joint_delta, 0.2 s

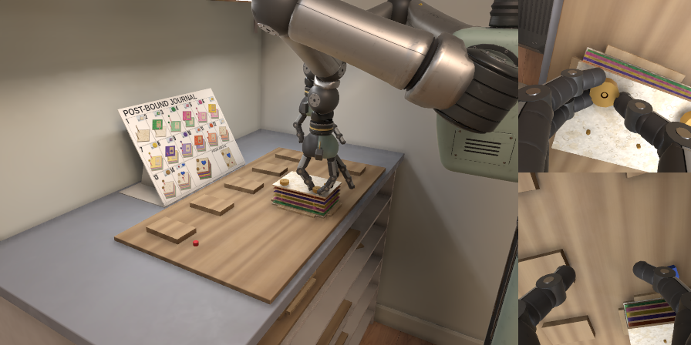R joints 120 34 -127 103 -66 19 -17, 537 -216 991, 0 0 -100, -99 13 0, 52, tips 0 -36 145, 23 103 129, 0 34 147, -23 103 129. L joints 114 14 -116 120 -61 10 29, 405 34 953, 0 -1 -100, 96 28 -1, 16, tips 0 17 144, 23 -8 145, 0 -17 146, -23 -87 141. Torso joints 750. Base. Camera 49 948 1373, 47 -80 -37, -86 -51 1

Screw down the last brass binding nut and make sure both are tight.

R500500500500500500500499t500500500i500500500m500500500r500500500 L509497492507511499357485t500472485i500520490m500527487r500505503 B500500500
